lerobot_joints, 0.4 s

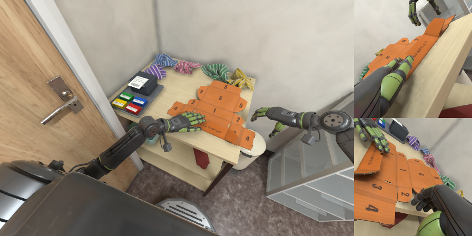R joints 49 49 -50 85 96 -53 -44, 549 -204 842, 13 20 -97, 49 84 24, 81, tips 15 -9 124, 21 89 125, 4 85 125, -13 91 121, -27 95 107. L joints 5 29 -21 115 41 -50 -14, 448 105 772, 28 -22 -93, -69 63 -36, 31, tips 56 -104 74, 27 -145 95, 4 -155 100, -18 -144 98, -40 -122 86. Torso joints 372. Base. Camera 91 25 1335, 59 22 -78, 35 -94 0
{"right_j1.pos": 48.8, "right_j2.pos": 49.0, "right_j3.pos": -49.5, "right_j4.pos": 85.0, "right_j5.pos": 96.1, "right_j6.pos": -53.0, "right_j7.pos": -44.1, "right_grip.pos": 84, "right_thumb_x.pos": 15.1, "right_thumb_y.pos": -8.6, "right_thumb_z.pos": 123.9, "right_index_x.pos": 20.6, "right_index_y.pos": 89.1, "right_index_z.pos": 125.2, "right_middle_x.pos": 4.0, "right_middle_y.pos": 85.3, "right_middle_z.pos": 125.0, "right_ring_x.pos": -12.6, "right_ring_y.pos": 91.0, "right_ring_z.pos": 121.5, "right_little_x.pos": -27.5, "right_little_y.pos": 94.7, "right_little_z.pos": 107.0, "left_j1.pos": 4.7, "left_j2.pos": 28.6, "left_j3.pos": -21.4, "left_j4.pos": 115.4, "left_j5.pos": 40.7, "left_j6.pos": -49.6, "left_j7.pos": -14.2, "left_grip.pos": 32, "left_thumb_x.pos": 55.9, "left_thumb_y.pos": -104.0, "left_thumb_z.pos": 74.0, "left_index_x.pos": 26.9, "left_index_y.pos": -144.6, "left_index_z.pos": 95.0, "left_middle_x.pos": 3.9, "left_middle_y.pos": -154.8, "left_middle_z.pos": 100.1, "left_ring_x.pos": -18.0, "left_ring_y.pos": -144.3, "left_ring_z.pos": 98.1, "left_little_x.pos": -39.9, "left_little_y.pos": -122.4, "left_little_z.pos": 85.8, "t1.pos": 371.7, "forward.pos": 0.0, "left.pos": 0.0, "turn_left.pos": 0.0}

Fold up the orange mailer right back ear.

{"right_j1.pos": 44.3, "right_j2.pos": 47.2, "right_j3.pos": -45.9, "right_j4.pos": 76.6, "right_j5.pos": 99.6, "right_j6.pos": -47.6, "right_j7.pos": -50.7, "right_grip.pos": 65, "right_thumb_x.pos": 15.1, "right_thumb_y.pos": 7.0, "right_thumb_z.pos": 124.4, "right_index_x.pos": 20.5, "right_index_y.pos": 85.4, "right_index_z.pos": 125.2, "right_middle_x.pos": 3.9, "right_middle_y.pos": 84.0, "right_middle_z.pos": 125.0, "right_ring_x.pos": -12.6, "right_ring_y.pos": 83.7, "right_ring_z.pos": 121.5, "right_little_x.pos": -27.5, "right_little_y.pos": 85.7, "right_little_z.pos": 109.0, "left_j1.pos": 5.3, "left_j2.pos": 28.3, "left_j3.pos": -22.4, "left_j4.pos": 114.0, "left_j5.pos": 40.1, "left_j6.pos": -52.7, "left_j7.pos": -13.3, "left_grip.pos": 16, "left_thumb_x.pos": 55.5, "left_thumb_y.pos": -104.4, "left_thumb_z.pos": 73.3, "left_index_x.pos": 25.9, "left_index_y.pos": -140.5, "left_index_z.pos": 100.2, "left_middle_x.pos": 6.8, "left_middle_y.pos": -141.2, "left_middle_z.pos": 113.7, "left_ring_x.pos": -17.1, "left_ring_y.pos": -138.1, "left_ring_z.pos": 104.6, "left_little_x.pos": -38.2, "left_little_y.pos": -118.2, "left_little_z.pos": 90.4, "t1.pos": 371.3, "forward.pos": 0.0, "left.pos": 0.0, "turn_left.pos": 0.0}
